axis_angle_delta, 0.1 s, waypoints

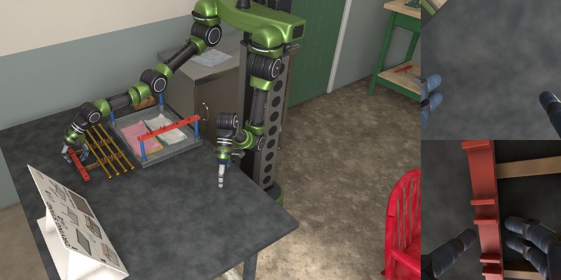R 874 -107 829, 17 0 -98, -98 1 -17, 32, tips 0 -25 145, 12 24 147, -12 24 146. L 403 375 853, 0 0 -100, 71 71 0, 113, tips 0 66 146, 12 -64 146, -12 -64 147. Base. Camera 1105 1302 1918, -45 -66 -61, -82 57 0

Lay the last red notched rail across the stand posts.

right position: 0.0 0.0 0.1; gripper: 3.1; thumb: 0.0 0.2 0.0; index: 0.0 -0.2 0.0; middle: 0.0 -0.2 0.0
left position: 0.0 0.0 0.1; rotation: -0.71 -0.70 -0.06 0.5; thumb: 0.0 -0.1 0.0; index: 0.0 0.0 0.1; middle: 0.0 0.0 0.0
base: 0.0 0.0 0.0
